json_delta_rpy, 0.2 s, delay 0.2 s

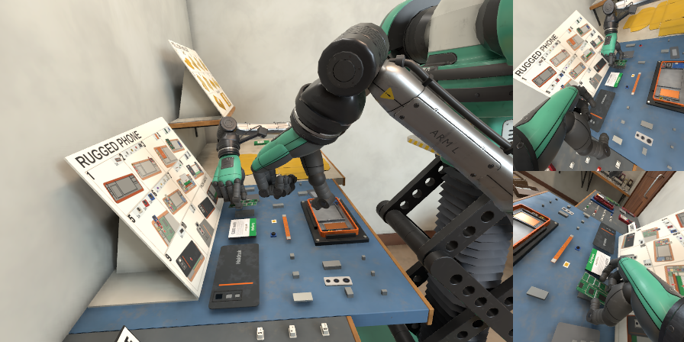R 514 -89 29, -15 6 -99, 11 99 5, 21, tips 17 21 107, 17 71 108, 6 43 67, -10 41 59, -21 40 54. L 404 198 167, -11 -11 -99, -75 66 1, 36, tips 15 -12 112, 15 -82 113, 6 -44 74, -10 -40 66, -22 -39 59. Base. Camera 450 574 349, 3 -95 -32, -100 0 -8

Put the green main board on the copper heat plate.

{"right": {"position": {"x": -35.2, "y": 18.0, "z": 0.4}, "rotation": {"roll": -0.6, "pitch": -0.5, "yaw": 1.1}, "grip": 0.06}}
